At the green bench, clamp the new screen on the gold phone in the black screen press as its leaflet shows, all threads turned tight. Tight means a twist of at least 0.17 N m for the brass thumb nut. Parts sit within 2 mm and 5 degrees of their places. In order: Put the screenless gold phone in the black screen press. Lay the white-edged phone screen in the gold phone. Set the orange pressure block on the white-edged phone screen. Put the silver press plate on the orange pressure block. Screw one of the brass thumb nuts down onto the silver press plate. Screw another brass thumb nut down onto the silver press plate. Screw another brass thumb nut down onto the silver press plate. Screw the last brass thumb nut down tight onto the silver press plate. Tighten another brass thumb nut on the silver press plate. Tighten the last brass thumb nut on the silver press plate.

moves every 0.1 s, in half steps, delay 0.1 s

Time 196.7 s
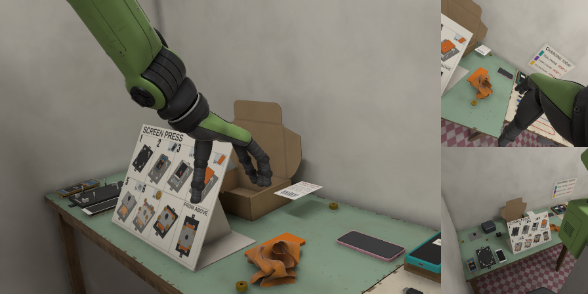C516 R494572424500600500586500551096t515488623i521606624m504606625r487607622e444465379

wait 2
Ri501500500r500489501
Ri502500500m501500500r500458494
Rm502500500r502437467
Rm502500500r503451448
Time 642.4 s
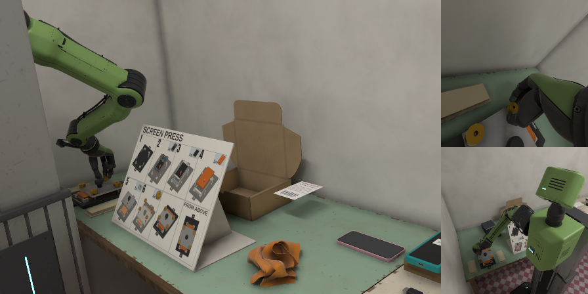C516 R382627631501600504528496596023t515528624i524566625m507566626r490540565e429545570

Rt500504500i500494500m500499500
Rt500499500i500499500m500498499
Rt501510497i499494498m499493497r500500499
Rt502521493i498489496m499487495r500500497
Rt503527489i497485494m499484493
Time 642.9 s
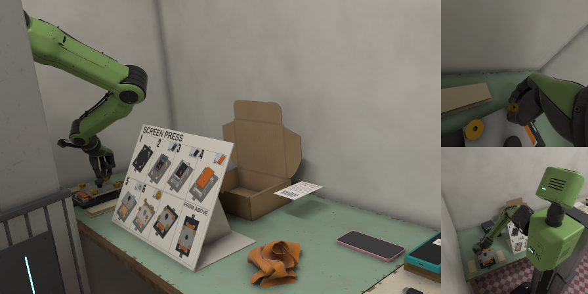C516 R382627632501600503525496597018t515531624i524562626m506565625r490540565e431543571

Rt503523491i497488495m500487494r500500497
Rt503517494i498491497m500490496r500500497
R499498498500504500500
R500498500500514500500r500500497
R502500499500528500500
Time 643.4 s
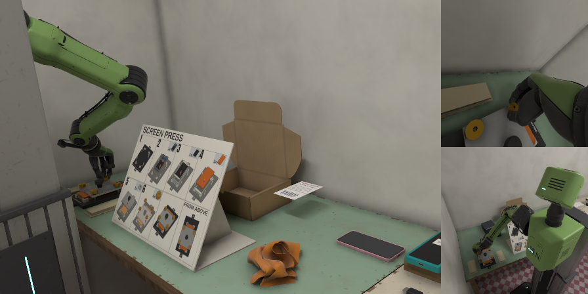C516 R382627631501600503526496597017t515532624i524562625m506564625r490540561e430543571

R502498499502536499500t503521492i498489496m500488495r500501497
R503498497502536499500t504524491i498488496m499487495
R505500496502536499500t505526489i497487495m499484493r500501498
R505500496501538497500r500501499
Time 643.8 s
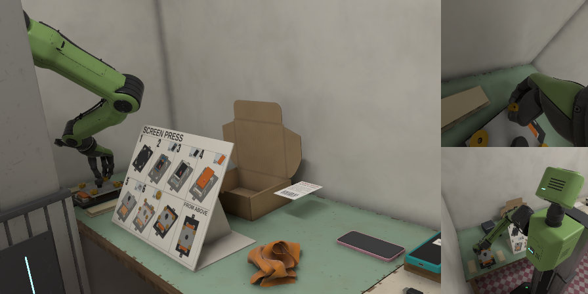C516 R382627632501600504545496589016t514532623i524561625m507565626r490541558e426549569

R507500495501538497500t504525490r500501499
R508500492501536497500t504524490m499482492r500501499
R511500491499524498500
hold
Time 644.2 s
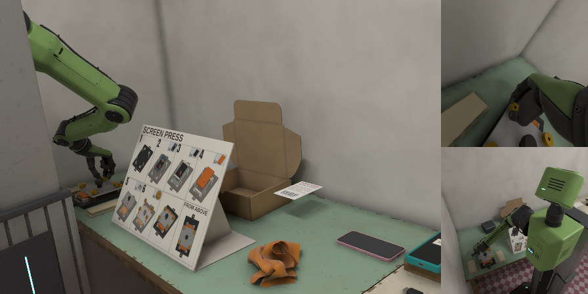C516 R381627632502600505566495575015t513533623i524560625m507567626r490542556e421556568

Rt508524490r500501500
hold
R511500491t506518493i498492497m498485494
R508500494t502506498i499497499m499495498
R504500498t499499500i500501500m500501500r500499500
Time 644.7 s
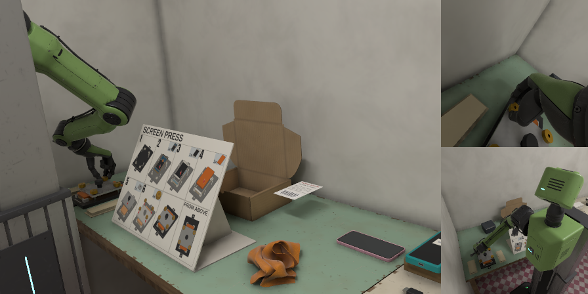C516 R382627632503600505569495573016t513533623i524560625m507566626r490543556e420556568

Rt499499500i500502500m501502500
Rt500498500i500503500m501503500
R504500498t500498500i499502500m500503500
Rt500498500i499501500m500501500
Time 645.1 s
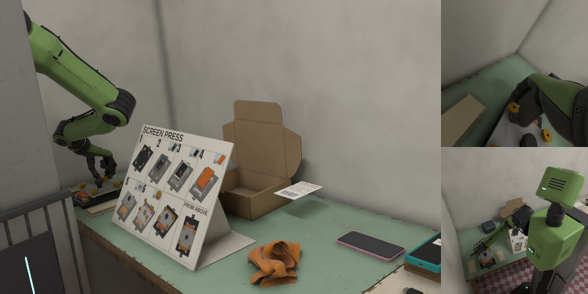C516 R382627632503600504569495572022t512530623i525564625m508569626r490542556e419557568

hold
hold
R498484501502500499500t501497500i500503500m500501500r500500501
R498468496503500497500t502497501i500505500m499500500r500499505
R498458481505502496500t502497501i500504500m499500499r500499505
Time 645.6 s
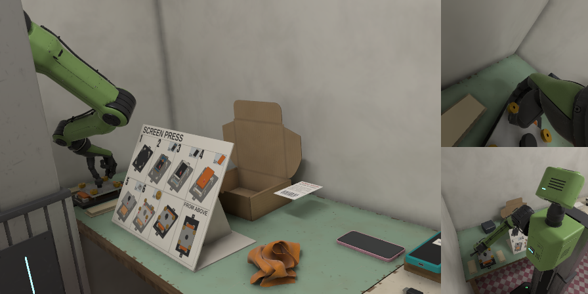C516 R382626632504600505569494572025t512528623i524565625m508570626r490542556e419557568

R500460465504504498500m499499499r500499506
R497472449501506502500t501499500r500499505
R498490437495508504500r500499504
R498500431493508505500
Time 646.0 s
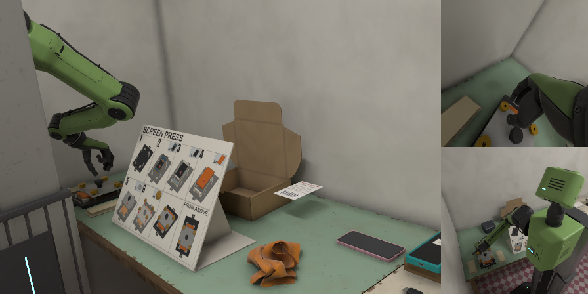C516 R382618624505600507572492569030t514525624i524569625m507570625r490540564e424553567

R498502431493508505500t501500500r500500501
R498500431492510506500
R498502431492510506500
R498508431490508507500
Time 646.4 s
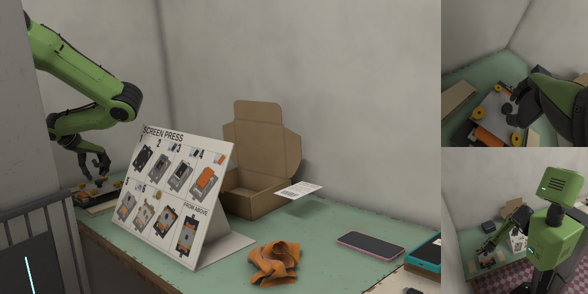C516 R381618610501600502576498565030t515524624i524569625m507570625r490540566e427553559

R498514437490508507500
R497522460492506506500
R499530483493502505500
R499530498
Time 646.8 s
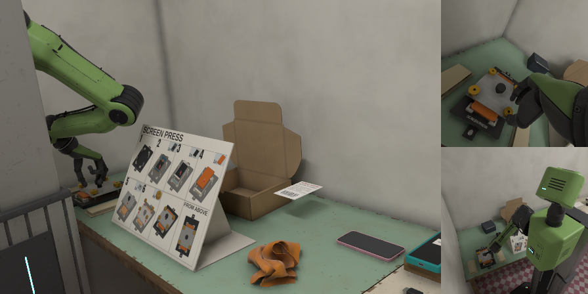C516 R381622599497600496579505561030t515524624i524569625m507570625r490540566e427555553

R499526503496500502500
R498520501
R500514500498500501500t500503500i500497500m500496500
R500506500t500504500i500496500m500495500
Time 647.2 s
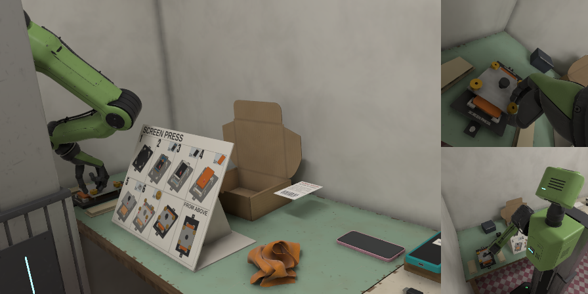C516 R381626599496600494579507561030t515524624i524569625m507570625r490540566e426557552

R500502500t500504500i500496500m500495500
Rt500504500i500496500m499500500
Rt500499500i499500500m500499500
Rt501507498i499497499m500495498r500500499
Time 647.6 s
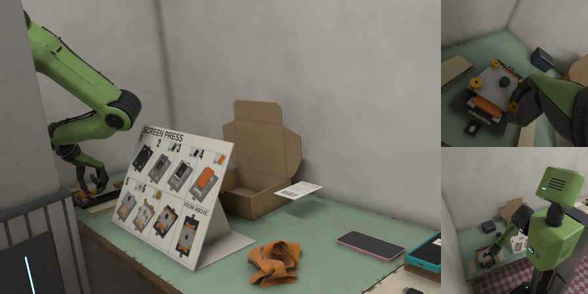C516 R381627599496600494579507561022t515529624i524565625m506566626r490540566e426557551

Rt502518494i499492497m500490496r500500497
Rt503526490i498487496m499486494
Rr500500497
Rt501517494i499491498m499489496r500500497
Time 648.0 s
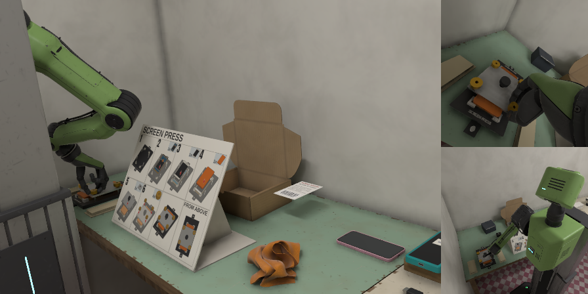C516 R381627599496600494579507561017t516532623i523564624m506565625r490540563e426557551

Rt501515495i499492498m500490497
Rt500515495i499493498m500491497r500501497
Rt500514496i499494498
Rt500512496m500492497r500501497
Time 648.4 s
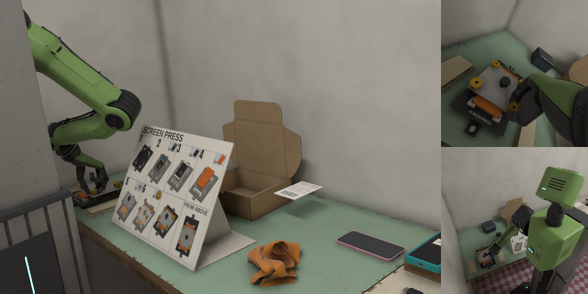C516 R381627599496600494579507561018t516532623i524564625m506565625r490541559e426557551

Ri499495498
Rt500511497i499495499r500501498
Rt500506499i499497500m500496499r500501500
Rt500501500i500499500m499500500r500500501
Rt500499500i500501500m500501500
Rt500498500i500503500m500503500r500499501
Rt500498500
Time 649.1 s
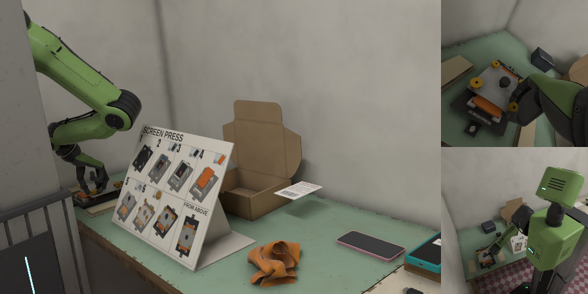C516 R381627599496600494579507561021t516530624i524565625m506566626r490542558e426557551

hold
Ri500501500
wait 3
Rt499503501i500497501m501495500r500499508
hold
Rt500504500i500495500m500494500
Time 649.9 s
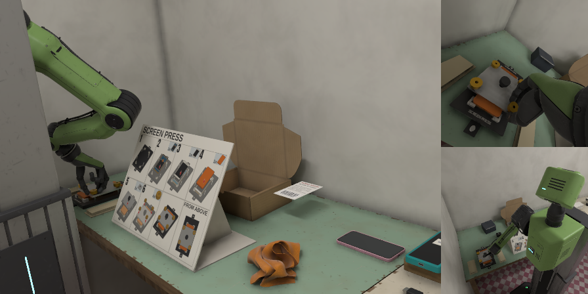C516 R381627599496600494579507561022t515529625i524566626m506566626r490540563e426557551

Rt500505499m500496499
R498502501t501516494i499492497m499492496r500500498
Rt503527489i498487495m499487493r500500497
Rt503530488i497486495m499486493r500500497
Rt502525490i498489496m500488494r500500497
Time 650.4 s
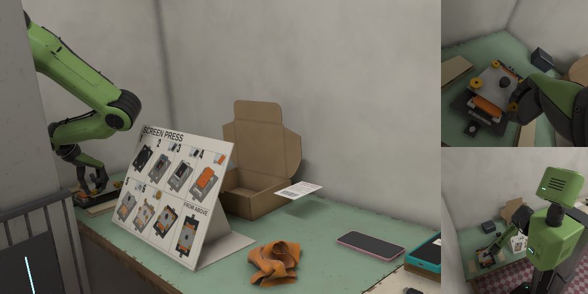C516 R381627599496600494579507561017t515532624i524562625m506564625r490540563e425557552

R499500498500508500500t501520493i498492497m500490496r500500497
R499500498502522499500r500500497
R499500498503532497500r500501497
R499500498504536494500r500501497
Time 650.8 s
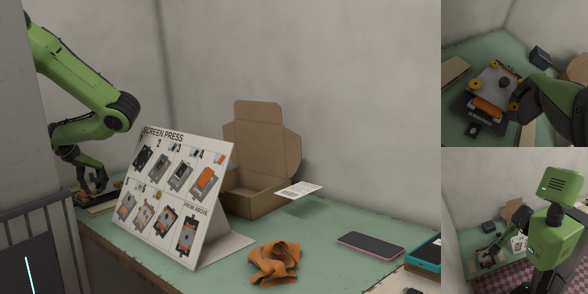C516 R381627599496600495583506556017t515532624i524563625m506565625r490540560e424558551

R499500498504536494500t504519493
R499500498505536496500t505520493i498490497m500488496r500501498
R499500498507536495500t506522492i498489497m500488495
R499500498507536497500t507524490i498488496m500486494r500501499
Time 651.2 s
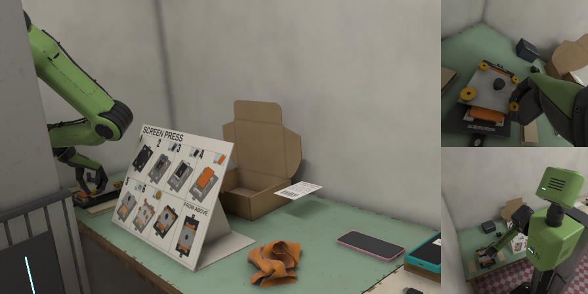C516 R381627599499600499594502533016t512533624i524563625m506565625r490542557e418563551

R498500496507528497500t508527489i498487496m499484493r500501499
hold
Rt510526490
R501500497500502500500t511526489i496487495
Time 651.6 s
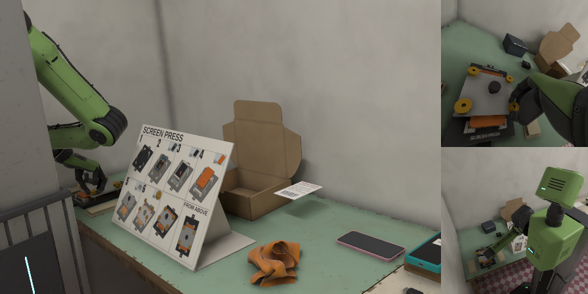C516 R381627599501600503599499516015t510534623i525562625m506565625r490543556e414566552

hold
hold
Rt506514496i499493498m500491497
Rt501500500i501500500m500499500
Rt500499500i500501500m500501500
